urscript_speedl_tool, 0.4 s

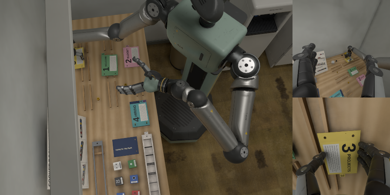R -472 1729 873, 15 99 1, -98 15 -14, 83, tips 0 -50 145, 23 52 147, 0 51 147, -23 51 147. L -80 1135 504, -89 24 38, 38 -4 92, 126, tips 0 76 145, 23 -74 147, 0 -74 147, -23 -74 147. Base. Camera 1758, -1 94 33, 100 1 0

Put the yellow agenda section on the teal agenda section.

speedl(in_tool([0.001, -0.001, -0.007, 0.00, 0.00, 0.00]), a=5) # right
rq_move(123) # right
set_thumb([0.000, 0.010, 0.000]) # right
set_index([0.000, -0.007, 0.000]) # right
set_middle([0.000, -0.005, -0.001]) # right
set_ring([0.000, -0.007, -0.001]) # right
speedl(in_tool([0.000, 0.000, 0.000, 0.00, 0.00, 0.00]), a=5) # left
rq_move(0) # left
set_thumb([0.000, 0.000, 0.000]) # left
set_index([0.000, 0.000, 0.000]) # left
set_middle([0.000, 0.000, 0.000]) # left
set_ring([0.000, 0.000, 0.000]) # left
set_base([0.000, 0.000, 0.000])
